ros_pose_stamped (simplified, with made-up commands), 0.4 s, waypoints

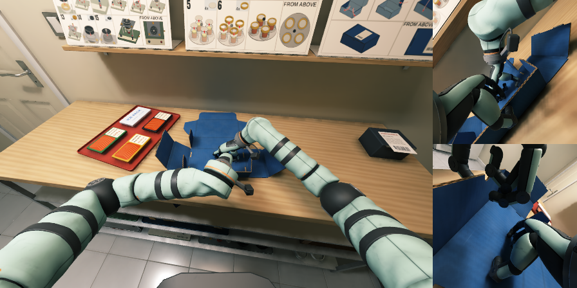R 545 -44 1, 0 0 -100, 19 98 1, 29, tips 13 10 91, 13 68 91, 5 36 62. L 458 -38 57, 21 -4 -98, -97 14 -22, 12, tips 14 -22 90, 15 -55 89, 5 -37 55. Base. Head 0 39. Camera 142 0 512, 70 -1 -72, -1 -100 0
right_pose: {position: {x: 0.5446, y: -0.0436, z: 0.0011}, orientation: {x: 0.094, y: 0.996, z: 0.003, w: 0.002}}
right_gripper: {position: 0.0294}
right_thumb: {thumb_x: 0.0135, thumb_y: 0.0104, thumb_z: 0.0906}
right_index: {index_x: 0.0129, index_y: 0.0684, index_z: 0.0914}
right_middle: {middle_x: 0.0055, middle_y: 0.0364, middle_z: 0.0620}
left_pose: {position: {x: 0.4584, y: -0.0375, z: 0.0570}, orientation: {x: -0.649, y: 0.753, z: -0.084, w: 0.069}}
left_gripper: {position: 0.0116}
left_thumb: {thumb_x: 0.0142, thumb_y: -0.0217, thumb_z: 0.0900}
left_index: {index_x: 0.0150, index_y: -0.0549, index_z: 0.0888}
left_middle: {middle_x: 0.0054, middle_y: -0.0368, middle_z: 0.0555}
base: {forward: 0.0000, left: 0.0000, turn_left: 0.000}
head: {pan: -0.007, tilt: 0.673}

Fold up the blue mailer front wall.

right_pose: {position: {x: 0.5436, y: -0.0454, z: -0.0077}, orientation: {x: 0.096, y: 0.995, z: 0.002, w: 0.000}}
right_gripper: {position: 0.0313}
right_thumb: {thumb_x: 0.0171, thumb_y: 0.0079, thumb_z: 0.0906}
right_index: {index_x: 0.0124, index_y: 0.0675, index_z: 0.0924}
right_middle: {middle_x: 0.0055, middle_y: 0.0364, middle_z: 0.0621}
left_pose: {position: {x: 0.4695, y: -0.0363, z: 0.0550}, orientation: {x: -0.678, y: 0.734, z: -0.026, w: 0.021}}
left_gripper: {position: 0.0081}
left_thumb: {thumb_x: 0.0143, thumb_y: -0.0256, thumb_z: 0.0884}
left_index: {index_x: 0.0143, index_y: -0.0546, index_z: 0.0881}
left_middle: {middle_x: 0.0054, middle_y: -0.0368, middle_z: 0.0529}
head: {pan: -0.007, tilt: 0.674}
